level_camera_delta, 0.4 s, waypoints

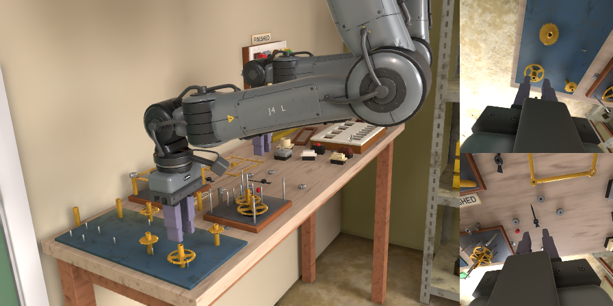R 67 366 1195, 0 100 0, 56 0 83, 26. L -113 382 765, 0 100 1, 51 -1 86, 26. Base. Camera 455, -2 30 95, 100 6 0

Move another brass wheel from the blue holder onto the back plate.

R500500500500501500500 L497503496499501500500 B500500500
